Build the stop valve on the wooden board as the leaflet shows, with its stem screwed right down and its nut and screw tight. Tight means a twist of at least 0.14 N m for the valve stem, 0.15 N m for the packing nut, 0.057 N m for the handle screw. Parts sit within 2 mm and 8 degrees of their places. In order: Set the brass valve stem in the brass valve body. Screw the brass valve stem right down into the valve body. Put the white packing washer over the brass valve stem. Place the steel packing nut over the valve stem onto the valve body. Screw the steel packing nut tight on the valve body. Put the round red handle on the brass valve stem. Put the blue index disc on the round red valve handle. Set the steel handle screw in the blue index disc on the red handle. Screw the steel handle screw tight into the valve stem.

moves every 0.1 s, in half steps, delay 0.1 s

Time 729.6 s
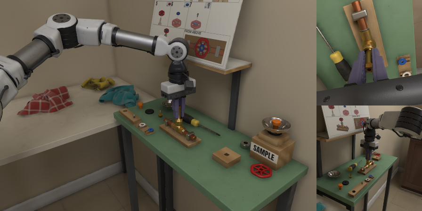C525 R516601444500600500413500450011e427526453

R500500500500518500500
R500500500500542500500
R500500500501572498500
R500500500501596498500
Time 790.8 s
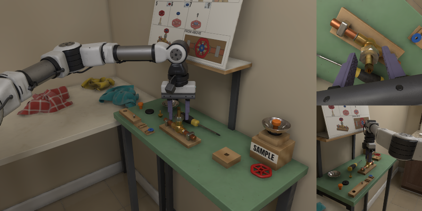C525 R516602444500600500400500505045e427548458

R500500500500430500500
R500500500498460499500
R500500500500484500500
hold
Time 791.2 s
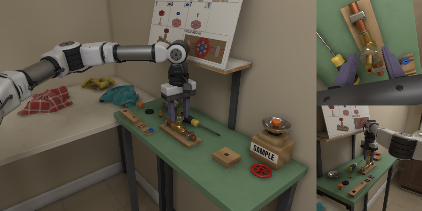C525 R516602444500600500411500455045e426548458

hold
hold
R500500500500500500460
R500500500500500500460
R500500500500500500460
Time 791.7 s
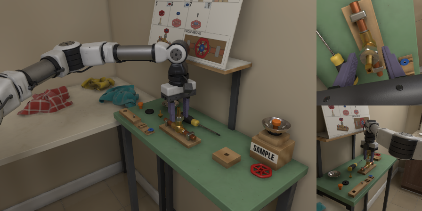C525 R516602444500600500412500453045e427547458

R500500500500500500460
hold
hold
R500500500500514500500
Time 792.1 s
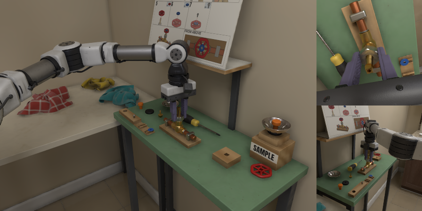C525 R516602444500600500412500453030e427547458

R500500500500536500500
R500500500500566500500
R500500500500592500500
R500500500500608500500
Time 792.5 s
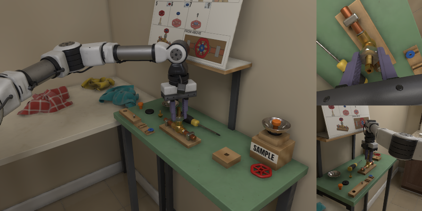C525 R516602444500600500401500483030e427548458

R502500501501612498500
R502500501501614498500
R502500501501614498500
R502500501501614498500
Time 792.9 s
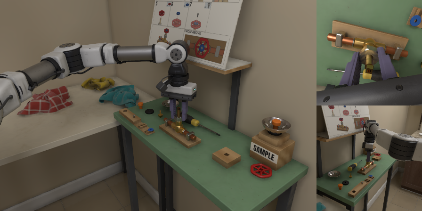C525 R516603444500600500419500558030e427549458

R502500501501614498500
R502500501501616498500
R502500501501616498500
R502500501500614497500e499512502
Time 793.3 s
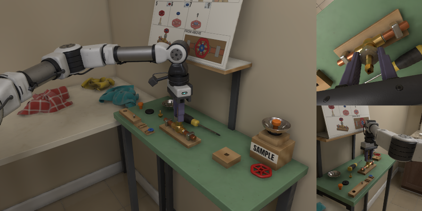C525 R516603444499600500485500599030e427549458

R503500500500614497500
R503500500500614497500
R503500500500614497500
R503500500500614497500
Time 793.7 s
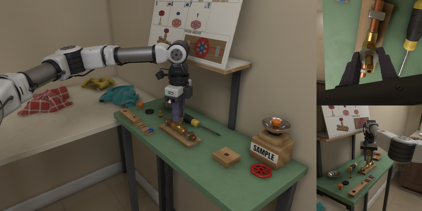C525 R516603444499600500560500580030e427551458

R501500498500616497500
R501500498500616497500
R501500498500614497500
R501500498500614497500
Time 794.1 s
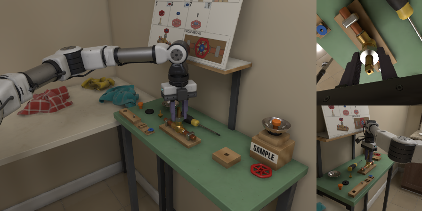C525 R516603444499600500599501512030e427551458

R501500498500614497500
R501500498500616497500
R501500498500616497500e496510502
R501500498500614497500
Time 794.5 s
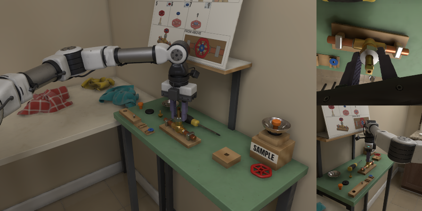C525 R516603444499600501578501437030e427552458

R500500500500614497500
R500500500498604499500
R500500500498584499500
R500500500498556499500
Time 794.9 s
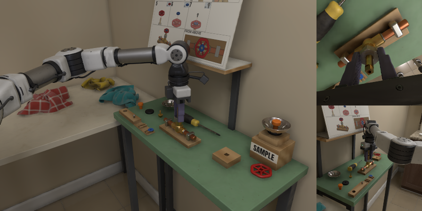C525 R516603444500600500514501401030e427552458

R500500500498526499500
hold
hold
R500500500498500499514
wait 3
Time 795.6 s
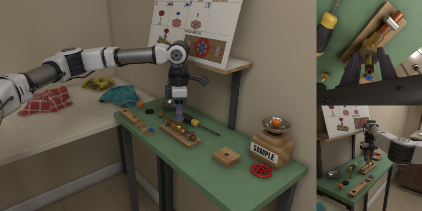C525 R516603444500600500496500400030e427553458

hold
hold
R500500500500496500500
R500500500500476500500
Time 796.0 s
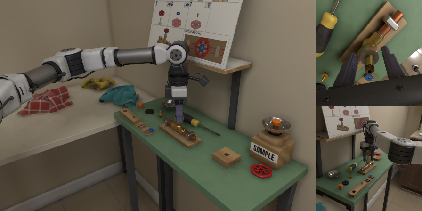C525 R516603444500600500496500400044e427553459

R500500500500450500500
R500500500500420500500
R500500500500400500500e503504500
R500500500500388500500
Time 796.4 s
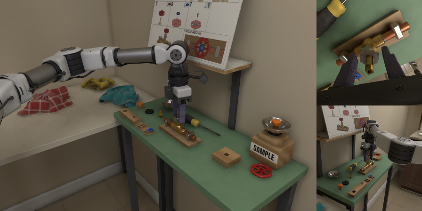C525 R516603444500600500536500407044e427552459

R500500500497386500500
R500500500497386500500
R500500500500386500500
R500500500500386500500
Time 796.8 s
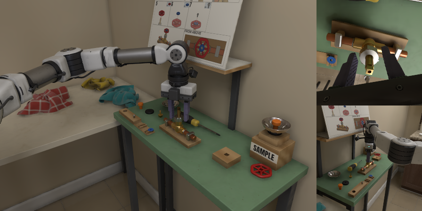C525 R516603444500600500592500461044e427553459

R500500500500386500500
R500500500497386500500
R500500500497386500500e503502500
R500500500500384500500
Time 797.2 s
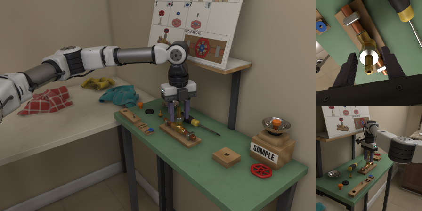C525 R516603444500600500592500538044e427551459

R500500500500384500500
R500498500500386500500
R500498500499386502500
R500500500499386502500
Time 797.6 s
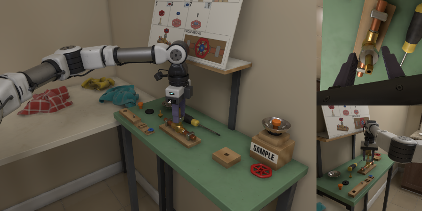C525 R516603444500600500537500593044e427551459

R500502500500386500500e500500500
R500502500500386500500
R498500499498386499500
R500500500500386500500
